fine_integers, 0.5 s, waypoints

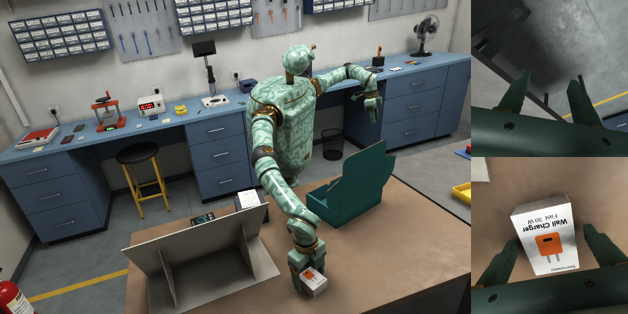R 477 -680 24, 7 -2 -100, 33 94 0, 88. L 394 310 151, 20 0 -98, -1 100 0, 51. Base. Camera 743 -1231 785, -59 66 -47, 79 60 -14
47672,-67954,2440,5129,30234,-132,8766,39409,30962,15076,-144,29363,36,5065,0,0,0

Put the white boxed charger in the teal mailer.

47746,-67997,2009,4999,30250,-130,8366,39406,30990,15069,-144,29361,40,5065,-2,-2,-2
